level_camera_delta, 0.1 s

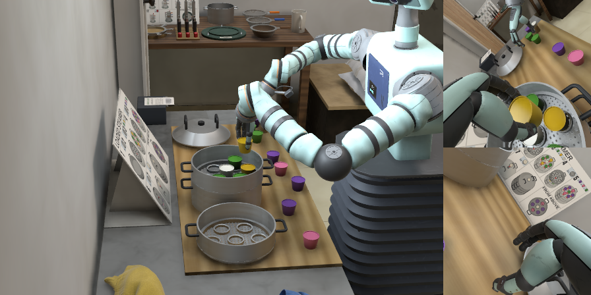R 120 878 1960, 0 100 0, -92 0 -39, 56, tips 13 5 105, 18 74 106, 3 74 106. L 78 789 1635, 1 100 0, 26 -1 -97, 34, tips 13 -15 104, 18 -62 105, 4 -61 105. Base. Camera 999, 1 44 90, 100 -1 0

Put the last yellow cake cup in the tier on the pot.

R511521547500491500501t500500500i500501500m500500500 L449510496500506501486t501484496i499511498m500506499
